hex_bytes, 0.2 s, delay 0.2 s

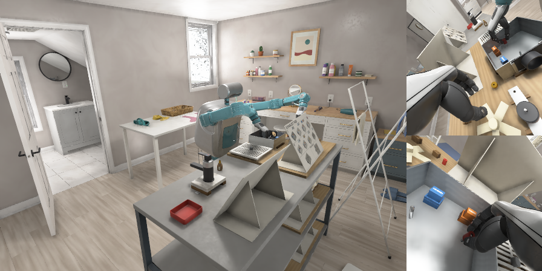R 445 597 1640, 4 100 2, 57 -1 -82, 10, tips 15 31 124, 21 56 125, 5 55 126. L 736 508 1724, 0 100 0, 49 0 87, 40, tips 15 -19 124, 21 -74 125, 4 -75 125. Base. Camera 665, -1 32 95, 100 4 0

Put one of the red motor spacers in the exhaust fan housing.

7FC80084F800800800FFF80080080080080080080080080080080080080080080093C800800800800800800800800800800800800
